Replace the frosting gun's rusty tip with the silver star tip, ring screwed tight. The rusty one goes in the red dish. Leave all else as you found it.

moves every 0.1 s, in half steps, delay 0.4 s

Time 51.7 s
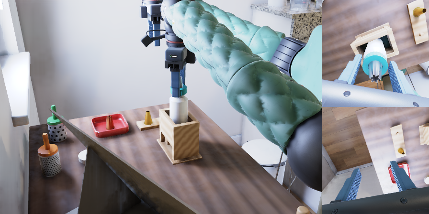C526 R495575525500600500528500404058e527560639 L513592457499600500526500596053e565567347

L503494498500388500500e511468502
L502496499501390502500
L503496498501390502500e513468501
L503498498500388500500
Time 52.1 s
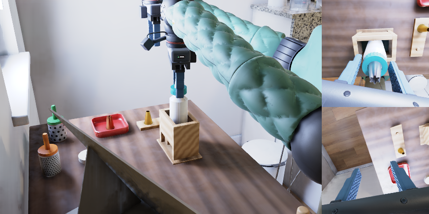C526 R495575525500600500528500404058e527560639 L513592457500600500482500598053e566564347

L503496498500386500500e512466504
L502498499501390502500
L502496499501390502500e513466505
L502498499502390499500
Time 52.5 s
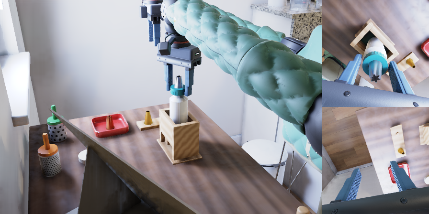C526 R495575525500600500528500404058e527560639 L513592457500600500415500553053e570556347

L503496501502388499500e512464511
L504498499500390500500
L503496498500390500500e513462513
L503496498500388500500
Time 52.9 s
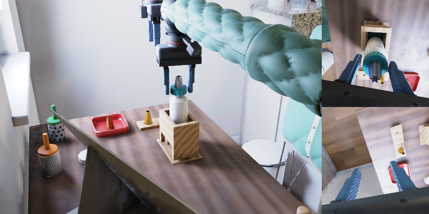C526 R495575525500600500528500404058e527560639 L513592457500600500407500462053e574545347

L503496498501388502500e515460514
L502498499501388502500
L502496499500388500500e514458520
L502496499500388500500
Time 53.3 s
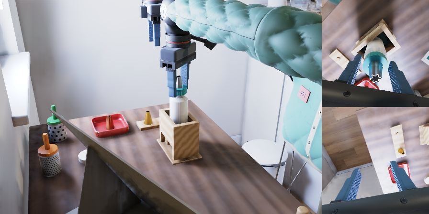C526 R495575525500600500528500404058e527560639 L513592457500600500466500406053e579536350

L504496499500388500500e517456525
L503498498500390500500
L503496498501392502500e516454528
L502496499501388502500
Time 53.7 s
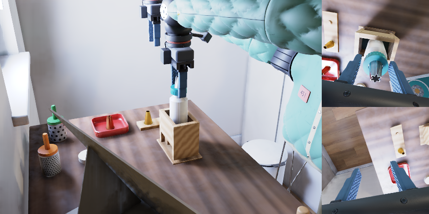C526 R495575525500600500528500404058e527560639 L513592457500600500547500412053e584526353

L504496499500396500500e515454533
L503498498500438500500
L502496499501478502500
L502498499
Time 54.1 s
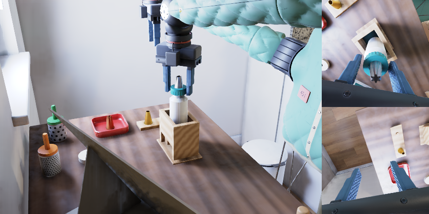C526 R495575525500600500528500404058e527560639 L513591457500600500597500476053e590514358

L503498498500500500460
L503498498500500500460
L503498501500500500460
hold
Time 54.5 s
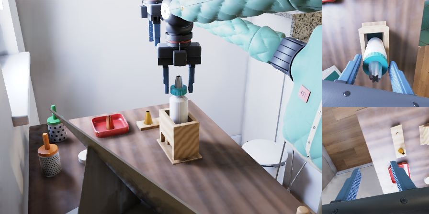C526 R495575525500600500528500404058e527560639 L513592457500600500600500504053e592510361

L502496499500502500490
L503498498500502500490
L503498498500508500490
L502498499500546500500
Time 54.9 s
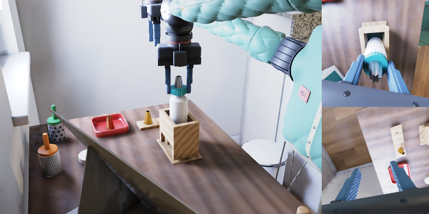C526 R495575525500600500528500404058e527560639 L513592457500600500600500505043e592510361

L502498499500588500500e466548479
L503498498500606500500
L504498499500610500500e464558476
L502498499500608500500
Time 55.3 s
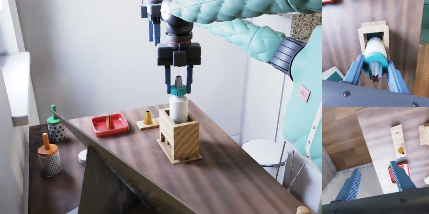C526 R496575525500600500528500404058e527560639 L513592457500600500599500489043e590513359

L502498499500610500500e465556481
L502498499500614500500
L503498501500610500500e469550487
L504498499500610500500
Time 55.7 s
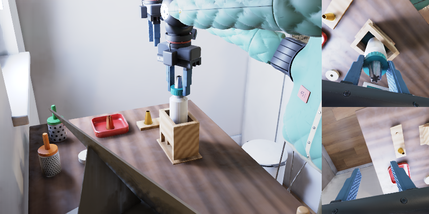C526 R495575525500600500528500404058e527560639 L513592457500600500561500421043e585524354

L504498499500610500500e470552489
L502498499500610500500
L502498499500610500500e473550492
L502498499500610500500
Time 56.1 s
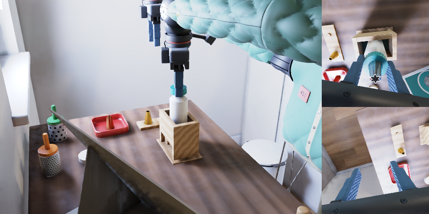C526 R495575525500600500528500404058e527560639 L513592457500600500491500400043e581532351

L504498499500612500500e475548495
L502498499500610500500
L502498499500612500500e476544497
L502498499500610500500
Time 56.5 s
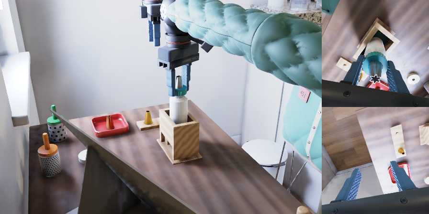C526 R495575525500600500528500404058e527560639 L513592457500600500414500449043e575544348

L504498499500610500500e477546499
L504498499500612500500e480540502
L502498499500610500500
L502498499500612500500e476546504
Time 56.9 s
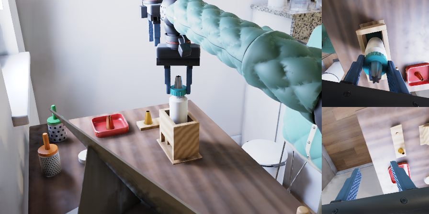C526 R495575525500600500528500404058e527560639 L513592457500600500404500528043e571553347

L502498499500612500500
L504498499501610502500e481542504
L504498499501604502510
L503498498500564500500
